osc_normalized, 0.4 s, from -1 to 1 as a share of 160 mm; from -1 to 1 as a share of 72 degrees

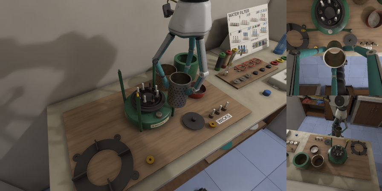R 412 43 1065, 1 0 -100, -50 -87 0, 54, tips 0 -32 199, 30 17 199, -29 17 199. Camera 182 271 1322, 65 -32 -69, -48 -88 -5

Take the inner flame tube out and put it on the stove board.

[-0.138, -0.022, -0.563, 0.000, 0.000, 0.000, 0.55, 0.000, 0.000, 0.000, 0.000, 0.000, 0.000, 0.000, 0.000, 0.000]
